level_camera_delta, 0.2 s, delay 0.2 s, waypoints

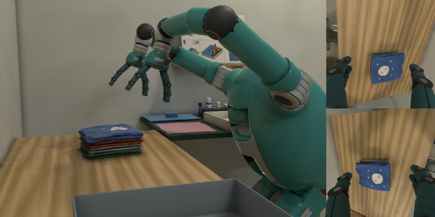R -139 124 1468, -29 95 -11, 88 31 37, 126, tips 0 -75 146, 12 74 146, -12 74 146. L -51 124 1258, -29 95 -12, -88 -31 -37, 126, tips 0 75 146, 12 -74 147, -12 -74 146. Base. Camera 357, 0 14 99, 100 0 0

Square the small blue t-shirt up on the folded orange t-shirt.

done
